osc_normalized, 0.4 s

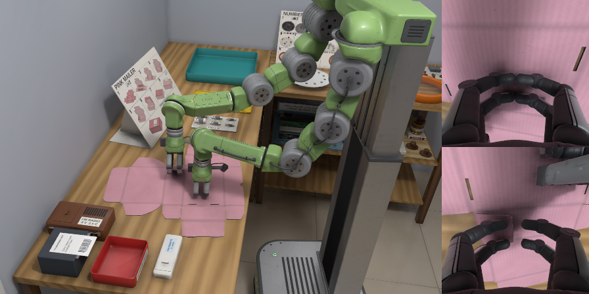R 581 -26 29, 0 19 -98, -1 98 19, 19, tips 18 -18 131, 18 17 131, -18 17 131, -18 -17 131. L 484 47 -2, 3 -15 -99, -1 99 -15, 0, tips 18 8 127, 18 -7 129, -18 -8 129, -18 7 127. Base. Camera 454 1321 1070, -2 -82 -57, -100 1 3

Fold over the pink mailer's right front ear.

[-0.225, -0.168, 0.291, 0.000, 0.000, 0.000, 0.70, 0.000, 0.000, 0.000, 0.000, 0.000, 0.000, 0.000, 0.000, 0.000, 0.000, 0.000, 0.000, 0.000, 0.000, 0.000, 0.000, 0.000, 0.000, 0.93, 0.000, 0.004, 0.006, 0.000, -0.010, 0.009, 0.000, 0.000, 0.000, 0.000, 0.006, 0.006, 0.000, 0.000, 0.000]
